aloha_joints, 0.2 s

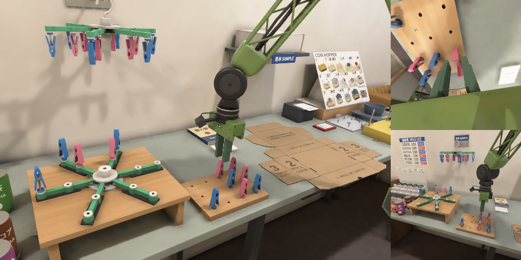R joints 4 30 118 0 32 -43, 729 -50 81, 0 0 -100, 63 -78 0, 25. Torso joints 553. Base. Camera 751 712 497, 8 -92 -40, -99 -11 7
[0.074, 0.525, 2.054, 0.003, 0.560, -0.754, 0.24, 0.553, 0.000, 0.000, 0.000]

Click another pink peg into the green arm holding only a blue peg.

[0.074, 0.541, 2.063, 0.003, 0.536, -0.754, 0.24, 0.553, 0.000, 0.000, 0.000]
